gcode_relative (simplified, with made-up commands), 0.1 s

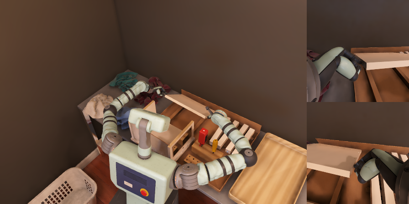R 629 -151 164, 6 68 -73, 90 -35 -26, 0, tips 18 37 68, 13 49 107, 5 36 63. L 701 199 170, -8 -75 -65, -100 5 7, 0, tips 18 -37 67, 15 -54 108, 5 -37 62. Base. Camera -439 -452 1373, 60 40 -69, 48 -87 -9

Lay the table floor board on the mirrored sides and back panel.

T1 G91 G1 X0.4 Y0.1 Z-0.2
T2 M100 (index) 1.3 0.8 0.5
